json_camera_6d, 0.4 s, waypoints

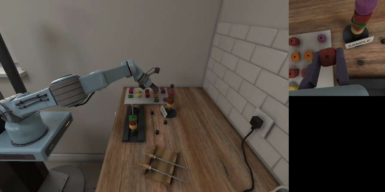R 67 -36 811, 74 54 40, 10 50 -86, 28. Camera 503, 1 -87 -50
{"arm": {"position": [0.067, -0.036, 0.811], "rotation": [0.668, -0.675, -0.314, 0.098, 0.499, -0.861], "gripper": 0.028}}

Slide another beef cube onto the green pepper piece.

{"arm": {"position": [-0.014, -0.026, 0.667], "rotation": [0.669, -0.658, -0.345, 0.046, 0.500, -0.865], "gripper": 0.024}}
